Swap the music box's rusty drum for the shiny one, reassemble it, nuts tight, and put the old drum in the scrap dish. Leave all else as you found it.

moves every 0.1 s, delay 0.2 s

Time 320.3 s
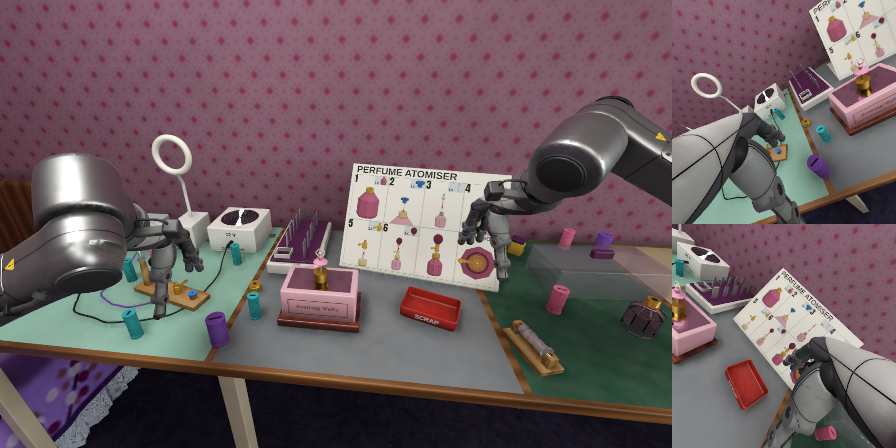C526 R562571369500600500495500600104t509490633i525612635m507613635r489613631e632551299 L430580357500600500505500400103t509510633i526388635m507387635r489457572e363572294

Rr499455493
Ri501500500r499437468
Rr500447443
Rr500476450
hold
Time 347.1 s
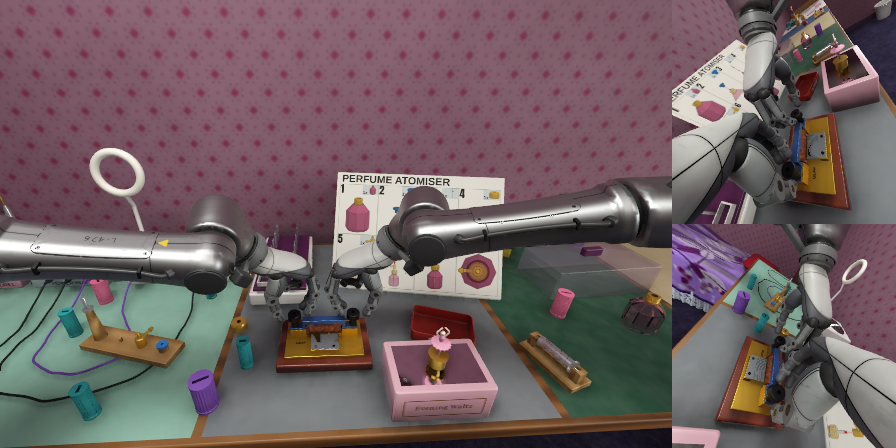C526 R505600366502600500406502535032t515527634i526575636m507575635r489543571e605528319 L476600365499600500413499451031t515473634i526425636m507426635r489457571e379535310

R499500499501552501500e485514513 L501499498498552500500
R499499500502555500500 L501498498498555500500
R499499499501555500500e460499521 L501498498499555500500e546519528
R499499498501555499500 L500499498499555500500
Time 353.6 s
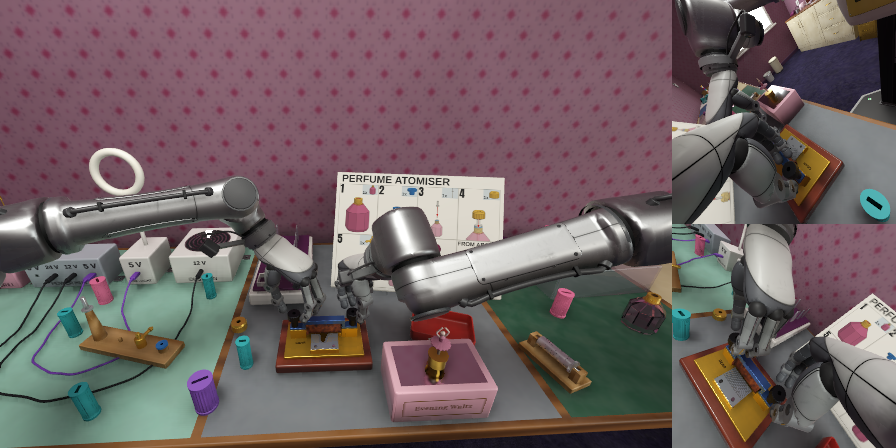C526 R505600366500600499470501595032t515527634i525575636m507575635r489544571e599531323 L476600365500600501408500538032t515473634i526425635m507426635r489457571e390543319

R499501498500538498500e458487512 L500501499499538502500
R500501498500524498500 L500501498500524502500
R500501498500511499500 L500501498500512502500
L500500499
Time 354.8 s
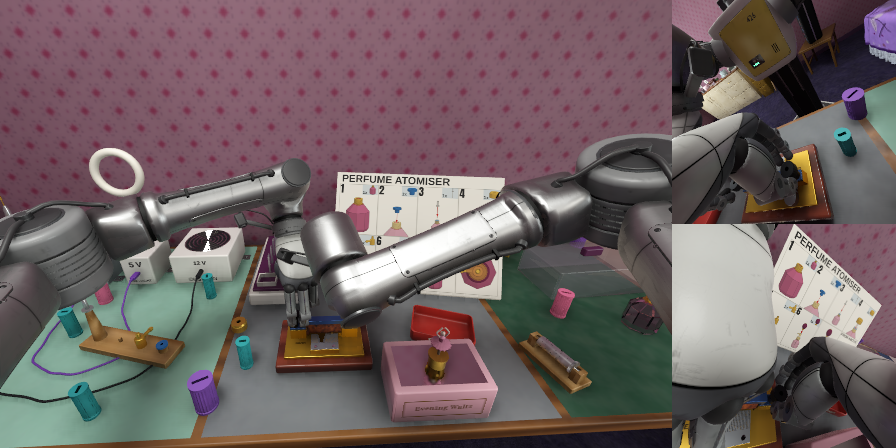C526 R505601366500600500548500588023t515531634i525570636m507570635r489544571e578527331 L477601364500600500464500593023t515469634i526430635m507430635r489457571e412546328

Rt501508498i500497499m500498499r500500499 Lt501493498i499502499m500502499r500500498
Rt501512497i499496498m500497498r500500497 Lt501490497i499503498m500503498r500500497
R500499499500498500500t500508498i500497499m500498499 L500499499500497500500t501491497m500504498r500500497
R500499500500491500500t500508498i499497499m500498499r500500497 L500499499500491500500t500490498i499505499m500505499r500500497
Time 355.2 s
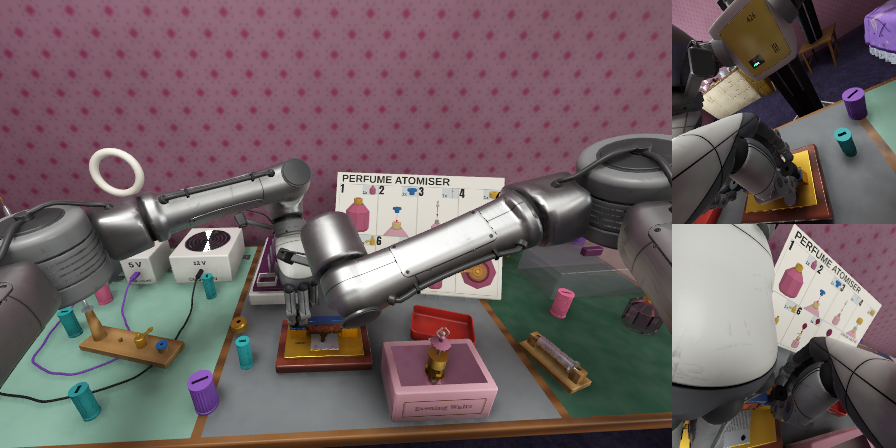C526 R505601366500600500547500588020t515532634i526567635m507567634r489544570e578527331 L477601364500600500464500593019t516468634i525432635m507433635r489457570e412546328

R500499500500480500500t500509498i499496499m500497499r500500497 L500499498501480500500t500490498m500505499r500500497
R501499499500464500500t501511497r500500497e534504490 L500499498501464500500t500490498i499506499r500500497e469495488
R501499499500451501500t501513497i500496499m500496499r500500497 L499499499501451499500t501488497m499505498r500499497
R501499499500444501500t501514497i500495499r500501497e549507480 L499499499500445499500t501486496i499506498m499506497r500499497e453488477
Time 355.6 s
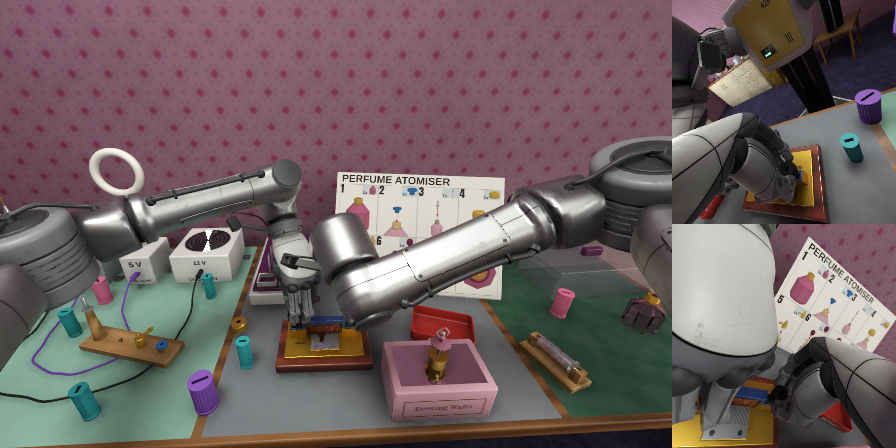C526 R505601366501600500529500596019t516532634i525567635m507567634r489544566e582528330 L477601364499600500445499584018t516468634i525433635m507434635r489457566e408547327

R501499499500443501500t501513497r500501497 L499499499500443499500t501486496r500499497
R501499499500445501500t501513496r500501497e531499482 L499499499501444499500t500487496m500505498
R501500500500447501500t500512496m500495498r500501498 L500499499501447499500t500487496r500499498e474467476
R501500500500453501500t500512496e503479491 L500499499501454499500t500487496e488461481
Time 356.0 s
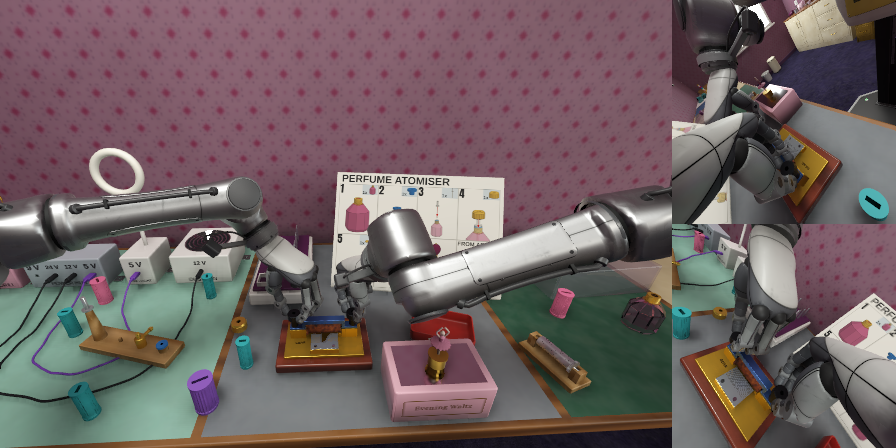C526 R505601365501600499453501588018t516533634i526567635m507567635r489545563e600529323 L476601365498600500402498520017t516467634i525433635m506434635r489455562e390540318

R501500500500460501500t500512497r500501499 L500499499501461499500t500487496r500499499
R501499501500464501500t500512497e493494502 L500499499501464499500t500487496r500499499e499477491
R500499501500463501500t500512497e499526510 L500499498501463499500t500487496
R500499501500461501500t500512497e500547515 L501500498501461499500t499488497i499507498
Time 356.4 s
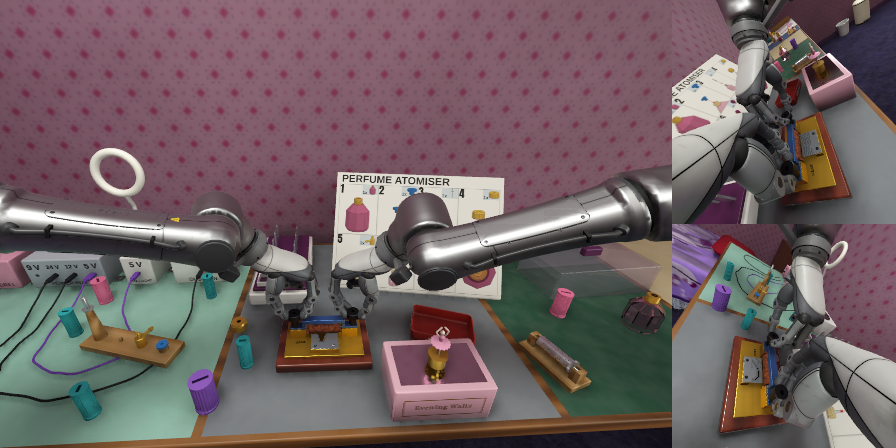C526 R505601366501600500409501542018t516533634i526567635m507567634r489546561e603522319 L476601365499600500409499458017t516467634i525433635m506434635r489454561e383526310

R500500500499458500500t500512497 L501500499501458499500t499488497
R500499499499452500500t500512497 L501499499501452500500t499488497e513512514
R500499498499446500500t500511497i498493498 L501499499500446500500t499487496
R500499498499443500500t500511496 L501499499500444500500t499487496e538499524
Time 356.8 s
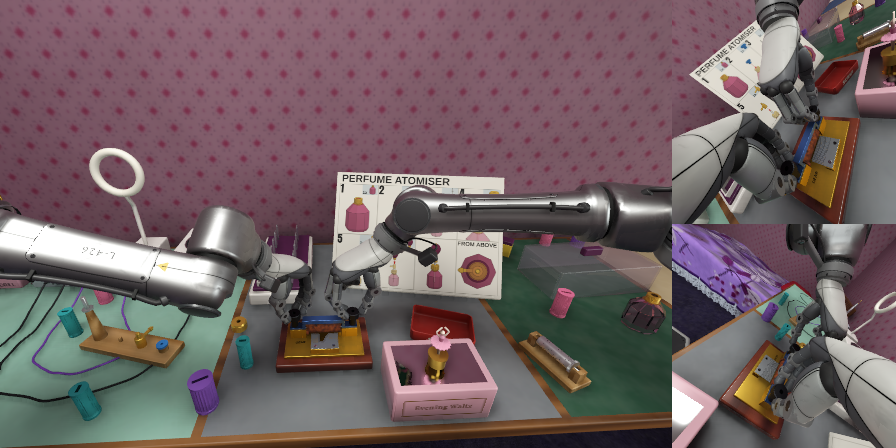C526 R505601366501600501401501486017t516534634i526568635m507567634r489546560e602535323 L476601365500600500448500415017t516467634i526433635m506434635r489454560e382527310

R500500498499443500500t500511496 L501499499501444501500t499487496
R500500498499443500500t500511497e442508519 L501499499501444501500t499486496e553495525
R500499498499450499500t500511497 L501499499500450501500t499486496
R500499498500470499500t500511497e467499508 L501499499500470502500t499486496i499505498
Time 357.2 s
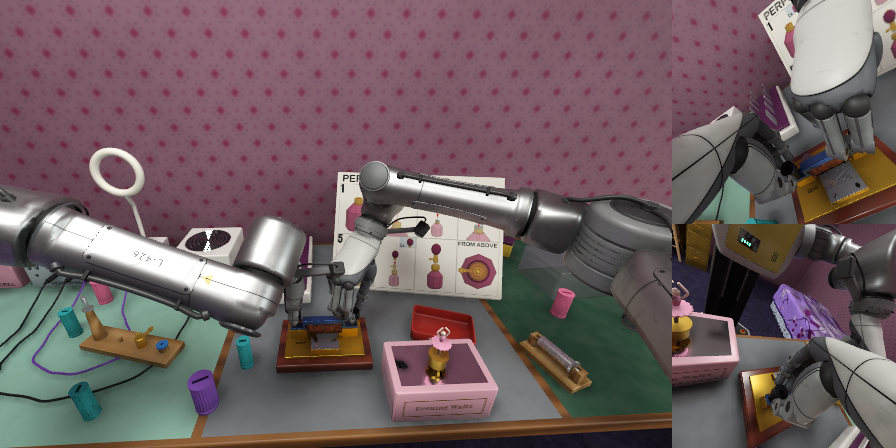C526 R505601366499600501442500419017t516533633i525567635m507567634r489546560e586545332 L477601364501600500525500403017t516467634i526434635m506435635r489454560e395527318

Rt500512497 Lt499486496
Rt500511497i499494498m500496499 Lt499486496
R501499499500500499500t500511497 Lt499486496
Rt500512496 Lt499486496
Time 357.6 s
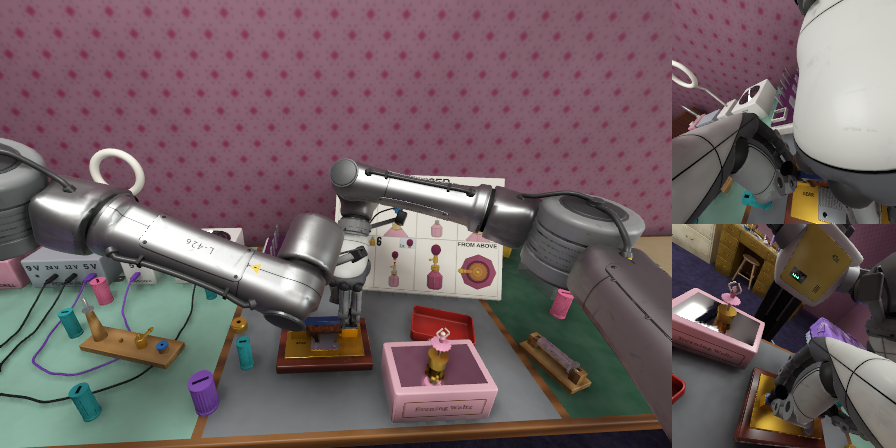C526 R505601366499600500475500403018t516533634i525567635m507566634r489546560e573545335 L477601364500600501558501418017t516467634i525433635m506435635r489454560e408526323

Rt500512496 Lt498486496
R501499499500501500500t500508498i499496499m500497499 Lt499491498i500503499m500503499
R501497498500503500500t500502500i500499500m500499500 L501497499499503500500t500498500i500501500m500501500
R501496498500511500500t500499500i500501500m500501500 L501496499499512500500t500501500i500499500m500499500
R501496499501530500500e525496494 L500497499500530500500
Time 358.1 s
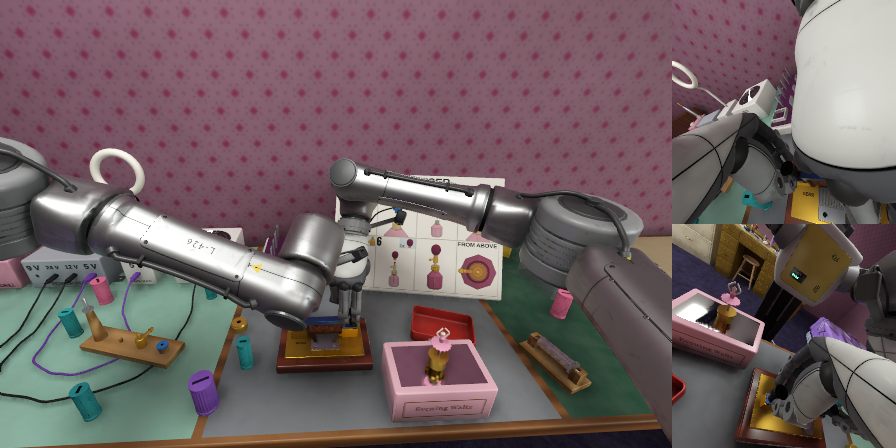C526 R505601366500600500474500403018t516533634i525567635m507566634r489546560e573545335 L477601364500600501558501418017t516468634i526433635m506435635r489454560e408526323

R501497499501547500500t500499500i500501500m500501500e541492488 L500498499500546500500t500501500i500499500m500499500e459505483
R500498498500554501500i500501500m500501500 L500499498500554500500i500498500
R500498499500555501500t499496500i500504500m500503499e547487480 L500499498500555500500t500503500i500496500m500496500
R501499500500556501500t499496500i500505500m500505500r500499504 L499500499500556500500t499504499i500495500m500493499r500502504
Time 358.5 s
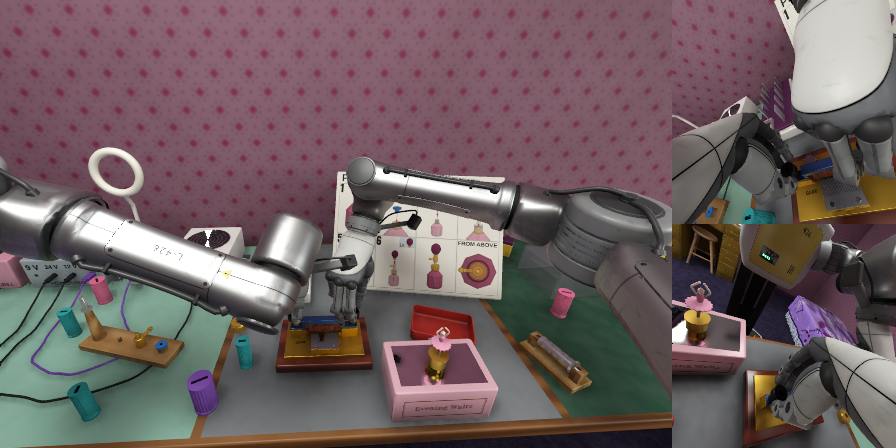C526 R505600366501600501440501420021t515531634i526569635m507569635r489546560e583542332 L477600364500600500522500403021t515470634i526432635m506433635r489454560e398526319

R501499499501554501500m500505500r500499506e533470477 L498499499500554499500m500492499r500501506e474496480
R500499498501547502500r500499506 L499499499499547499500t500501500i500497500m501496500r500501507
R500498498501541502500i500501500r500499506e509462484 L499498499499541499500r500501506e502478493
R500498499501538501500r500499505 L499498501500538499500r500501505
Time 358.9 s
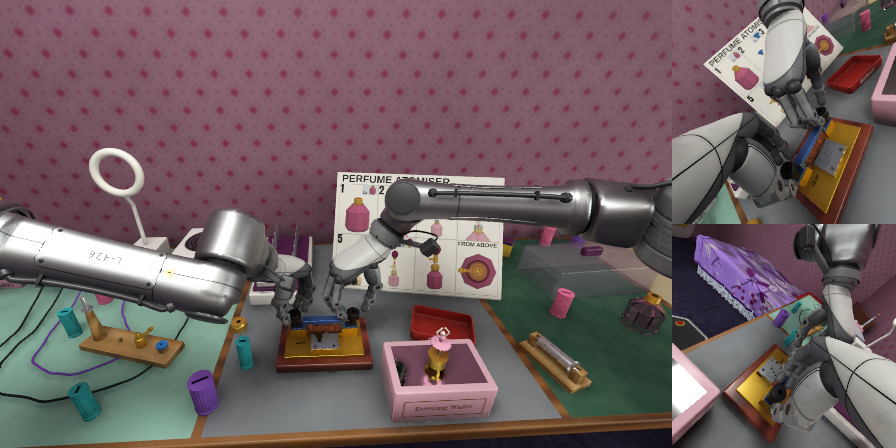C526 R505600366502600500401502487030t515527634i526574636m507573635r489545564e600533324 L477600364498600500446499416030t515473634i526427635m506426635r489455563e383527310

R500498498501536501500 L500498502500536499500e505500504
R499500496500535501500r500499502e509511498 L501499500500535499500e499530511
R499501497500538501500e510528504 L501500499500537500500r500500501e499548516
R500500500501546501500 L500500499500545501500
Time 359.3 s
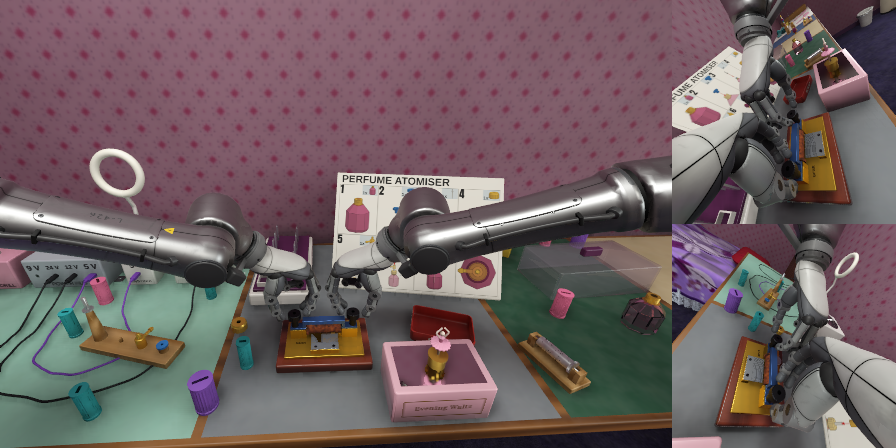C526 R505600366501600500409501542032t515527634i526574636m507574635r489544570e602520318 L476600365499600501409499458031t515473634i526426635m507425635r489456570e384521309

R499499500501552500500 L500499498499552501500
R499499499501554500500 L500498498499555500500
R499499499501555500500e460498521 L500499498499556500500e547522528
R499498499501555499500 L500500498499556501500
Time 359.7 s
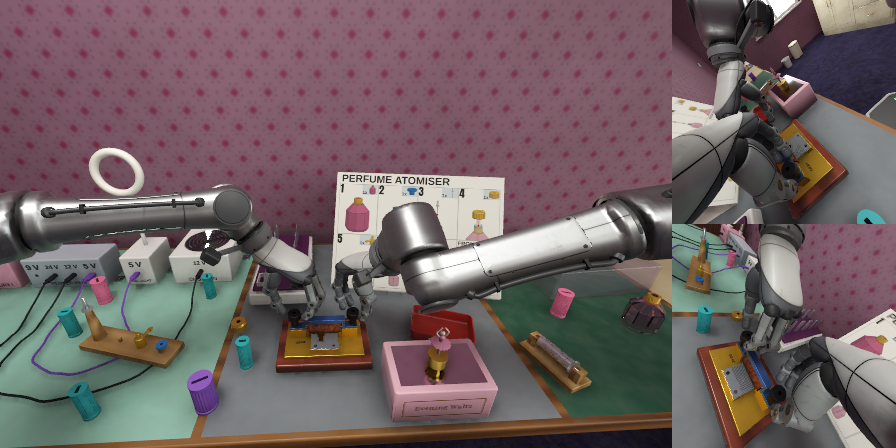C526 R505600366500600499452501588032t515527634i526574636m507574635r489543571e602528321 L476600365499600501402499519031t515473634i526426635m507425635r489456571e387538316

R500499498501551499500 L500499499499552502500e553505522
R500501498500538498500e459491512 L500501499500539502500
R500502498500524498500 L500501499500524502500
R499500498500511498500 L499502498500511502500
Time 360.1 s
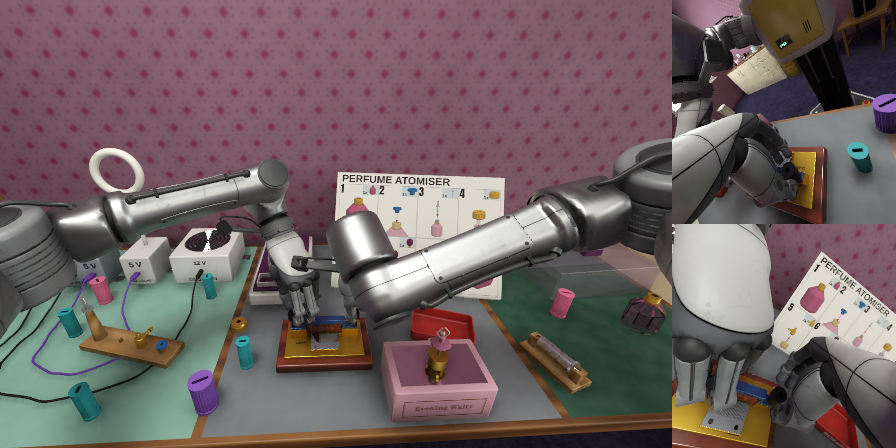C526 R505600366498600500527500596032t515527634i526574636m507574635r489543571e585527329 L477600364501600500444501583031t515473634i526426635m507425635r489456571e405545326

hold
hold
R501499499500500500500
Rt500502500i500497500m500499500 Lt500498500m500502500
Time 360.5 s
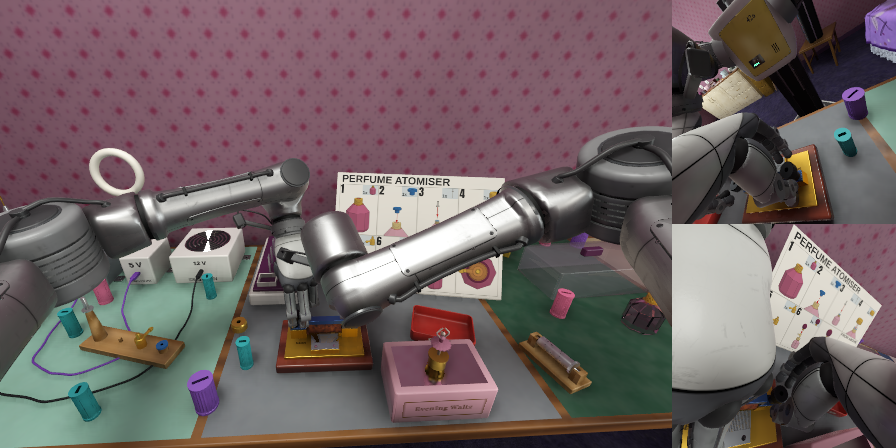C526 R505601366500600500547500588032t515527634i526574636m507574635r489543571e578525330 L477601364500600500464500593031t515473634i526426635m507425635r489456571e411545328

Rt501505501i500495500m500495501 Lt501495500i500504500m500505500
Rt501508501i500495500m500492501 Li500508500m500508500
Rt501505500i500494500m500495500 Lt501496500i500509500m500504500
Rt500501500i500494500m500495500 Lt500501500i500503500m500505500
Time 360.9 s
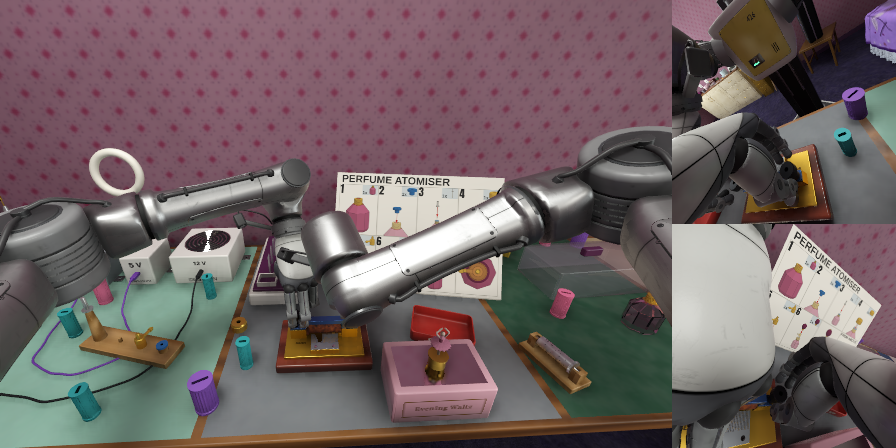C526 R505601366500600500548500588028t515529634i526572636m507573635r489543571e578525330 L476601364500600500463500593028t515471634i526426635m507427635r489456571e411545328

R500500499t501506498i500499499m500498499 Lt500499500i500499500m499500500
Rt501512497i499498498m500496498r500501498 Lt500494498i499500499m499502499r500500499
Rt502517495i499496498m500495497r500500497 Lt501492498i499502499r500500497
R500499499500498500500t502516495i499494498r500500497 L500499499500498500500t500493498m500502499e502497500
